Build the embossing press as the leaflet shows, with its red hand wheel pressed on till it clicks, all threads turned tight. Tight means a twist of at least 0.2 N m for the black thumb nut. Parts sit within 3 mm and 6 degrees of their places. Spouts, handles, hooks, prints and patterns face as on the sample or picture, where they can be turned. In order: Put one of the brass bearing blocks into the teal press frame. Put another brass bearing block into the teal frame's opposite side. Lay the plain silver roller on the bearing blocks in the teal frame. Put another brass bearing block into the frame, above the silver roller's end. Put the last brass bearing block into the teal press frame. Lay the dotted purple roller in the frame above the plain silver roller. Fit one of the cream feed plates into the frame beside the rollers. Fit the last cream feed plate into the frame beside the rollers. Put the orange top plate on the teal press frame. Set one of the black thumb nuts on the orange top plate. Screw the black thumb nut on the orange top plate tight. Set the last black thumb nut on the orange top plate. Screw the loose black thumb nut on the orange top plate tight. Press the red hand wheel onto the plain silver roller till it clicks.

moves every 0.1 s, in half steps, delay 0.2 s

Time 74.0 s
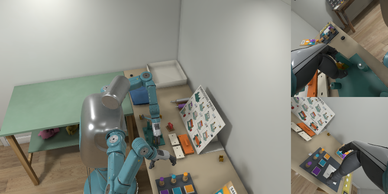C541 R509784435500600500598500522096t515488623i524605624m506606625e452793404 L504851532498600500477499597041t515481624i524425625m506425625e489788625

L500482500
L500460500
L500436500
L502420503500496500500
L505414511500492500500e483446511
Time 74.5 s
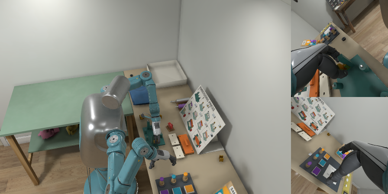C541 R509784435500600500598500522096t515488623i524605624m506606625e452793404 L504847532498600500477500597041t515481624i524425625m506425625e489786626

L510422522500484500500
L518440534500472500500
L521462543501466502500
L525478548500462500500
